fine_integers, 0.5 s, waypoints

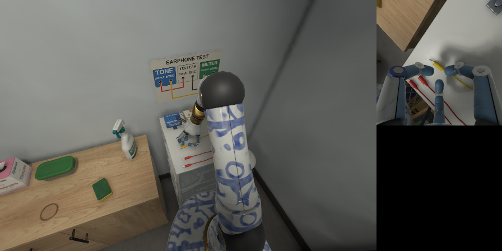R 484 78 31, -13 35 -93, 34 -86 -37, 24, tips 0 -20 133, 18 10 133, -17 10 133. Base. Head -9 48. Camera 18 139 692, 66 -10 -74, -16 -99 0
48416,7850,3110,-27150,-5158,872,2428,0,-2000,13293,1774,974,13267,-1744,1016,13257,0,0,0,-1560,8396

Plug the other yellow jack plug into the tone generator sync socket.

48386,8022,281,-27177,-5025,836,2403,0,-2044,13351,1769,964,13274,-1803,1018,13291,-3,4,3,-1589,8390
